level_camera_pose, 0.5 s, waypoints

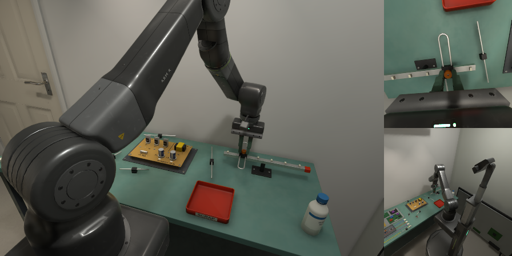R 215 465 695, 0 100 0, -94 0 34, 18. Base. Camera 549, 1 47 88, 100 -3 0
R554616424500600500406500534018 B500500500

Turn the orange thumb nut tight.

R553616424500600499406500535030
